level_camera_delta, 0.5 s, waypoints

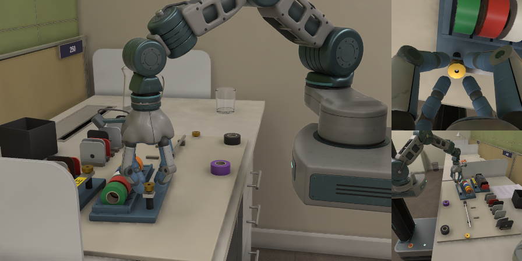R -101 391 938, 0 100 0, 66 0 75, 34, tips 0 -27 157, 26 0 157, 0 26 157, -27 0 157. Base. Camera 480, 0 29 96, 100 1 0

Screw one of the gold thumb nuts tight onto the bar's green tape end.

R500497500500395500501t500500500i500500500m500501501r500500500
